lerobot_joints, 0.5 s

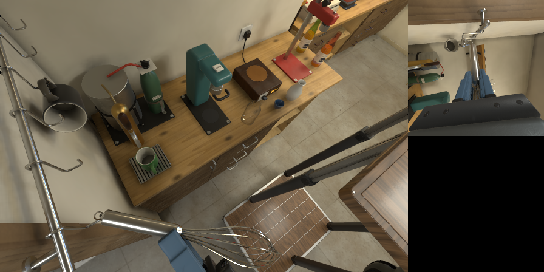R joints -30 90 68 131 -20 -20 4, 656 -387 1433, 11 -97 24, 8 25 97, 19. Torso joints 376. Camera 626 -390 1749, -29 -32 -90, -83 55 8
{"j1.pos": -29.5, "j2.pos": 90.1, "j3.pos": 67.8, "j4.pos": 131.1, "j5.pos": -20.3, "j6.pos": -19.9, "j7.pos": 4.4, "grip.pos": 20, "t1.pos": 375.5}

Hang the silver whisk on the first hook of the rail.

{"j1.pos": -28.9, "j2.pos": 87.2, "j3.pos": 69.0, "j4.pos": 131.9, "j5.pos": -17.6, "j6.pos": -20.7, "j7.pos": 6.0, "grip.pos": 0, "t1.pos": 375.5}
